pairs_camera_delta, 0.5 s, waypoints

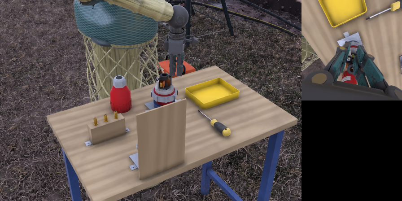R 106 -126 1544, 2 83 55, -19 55 -82, 18. Base. Camera 913, -2 -84 -54

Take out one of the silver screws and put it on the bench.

position x=+0 y=+5 z=+3 rotation rx=+0.0 ry=+0.2 rz=+0.2 grip=-11 | base forward=+0 left=+0 turn_left=+0.0
